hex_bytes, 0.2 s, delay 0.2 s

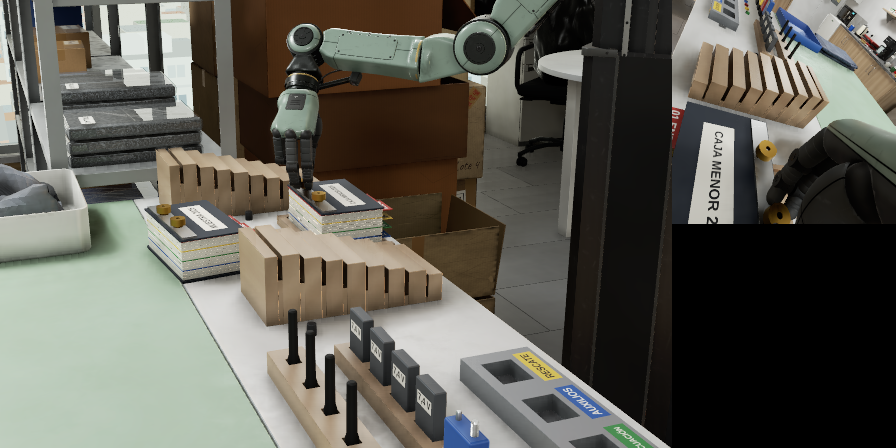R -63 472 1734, 0 100 0, -22 0 -98, 15, tips 20 37 149, 31 72 150, 9 71 150, -13 52 67. Base. Camera 583, 0 31 95, 100 1 0

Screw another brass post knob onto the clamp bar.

7FD8048067EF7FBBD8FEA800800800800800800800800800800800800800800800
